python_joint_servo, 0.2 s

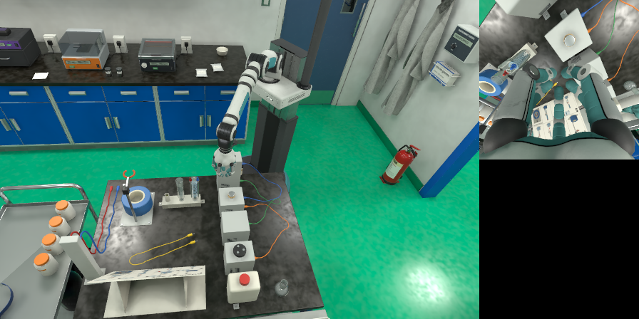R joints -31 63 51 0 67 -28, 680 371 315, 0 0 -100, 52 86 0, 25, tips 0 -20 147, 19 -7 147, 12 17 146, -12 16 147, -19 -6 147. Torso joints 858. Base. Camera 1263 1083 1330, -49 -51 -71, -77 63 8
arm.servo_j([-0.538, 1.093, 0.884, 0.001, 1.161, -0.492])
arm.gripper.move(0.025)
arm.move_thumb(0.000, -0.020, 0.147)
arm.move_index(0.019, -0.007, 0.147)
arm.move_middle(0.012, 0.017, 0.146)
arm.move_ring(-0.012, 0.016, 0.147)
arm.move_little(-0.019, -0.006, 0.147)
torso.move(0.858)
base.move(0.000, 0.000, 0.000)

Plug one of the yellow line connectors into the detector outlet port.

arm.gripper.move(0.024)
arm.move_index(0.019, -0.006, 0.147)
arm.move_middle(0.012, 0.016, 0.147)
base.move(0.047, -0.027, 0.042)
